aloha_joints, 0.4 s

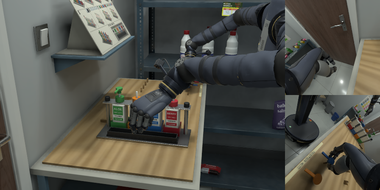R joints 68 77 -101 76 135 -65 -124, 412 -471 60, 14 0 -99, -15 99 -2, 19, tips 15 29 124, 24 62 125, 5 63 125, -9 40 59, -21 40 53. L joints 77 81 -94 124 31 -71 107, 499 409 202, 24 -5 -97, -69 -71 -14, 0, tips 15 -37 124, 17 -57 126, 6 -44 74, -10 -40 66, -21 -39 60. Torso joints 781. Base. Camera 309 1186 610, 21 -91 -35, -98 -22 -1
[1.349, 1.421, -1.641, 2.158, 0.544, -1.246, 1.859, 0.00, 0.015, -0.037, 0.124, 0.017, -0.057, 0.126, 0.006, -0.044, 0.074, -0.010, -0.040, 0.066, -0.021, -0.039, 0.060, 1.182, 1.348, -1.757, 1.320, 2.352, -1.127, -2.170, 0.20, 0.015, 0.029, 0.124, 0.024, 0.062, 0.125, 0.005, 0.063, 0.125, -0.009, 0.040, 0.059, -0.021, 0.040, 0.053, 0.781, 0.000, 0.000, 0.000]

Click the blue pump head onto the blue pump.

[1.351, 1.422, -1.640, 2.160, 0.546, -1.248, 1.858, 0.00, 0.015, -0.037, 0.124, 0.017, -0.057, 0.126, 0.006, -0.044, 0.074, -0.010, -0.040, 0.066, -0.021, -0.039, 0.059, 1.297, 1.398, -1.799, 1.659, 2.213, -0.873, -1.672, 0.04, 0.017, 0.049, 0.117, 0.022, 0.051, 0.122, 0.005, 0.053, 0.121, -0.010, 0.041, 0.056, -0.021, 0.041, 0.051, 0.781, 0.000, 0.000, 0.000]
